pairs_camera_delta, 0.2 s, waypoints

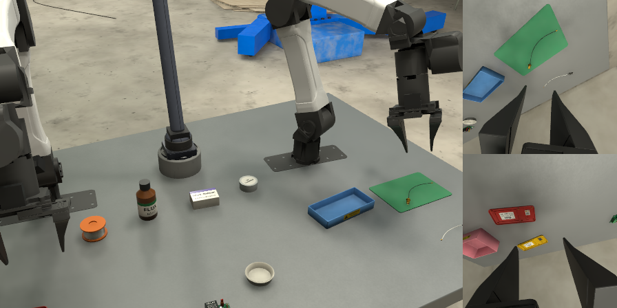R -289 141 685, 14 98 15, 94 -18 29, 75. L 382 -16 956, 13 98 13, 90 -6 -42, 44. Camera 593, 0 -86 -51

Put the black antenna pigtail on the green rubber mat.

R: position x=+0 y=+0 z=+0 | L: position x=-4 y=-4 z=+3 rotation rx=+0.8 ry=-0.5 rz=+0.9
